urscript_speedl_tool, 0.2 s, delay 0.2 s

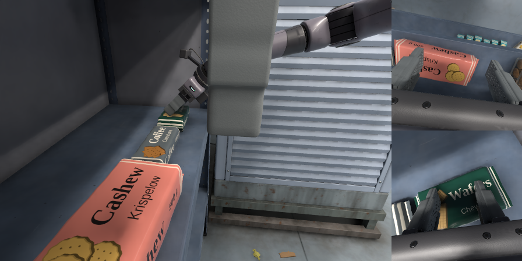R -63 244 690, -67 71 24, 33 0 94, 52. L 28 48 176, 0 100 0, -12 0 -99, 94. Camera 301, 0 42 91, 100 -1 0

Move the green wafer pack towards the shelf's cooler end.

speedl(in_tool([0.016, -0.014, -0.155, 0.09, 0.11, -0.10]), a=5) # right
rq_move(4) # right
speedl(in_tool([0.000, 0.000, 0.000, 0.00, 0.00, 0.00]), a=5) # left
rq_move(0) # left
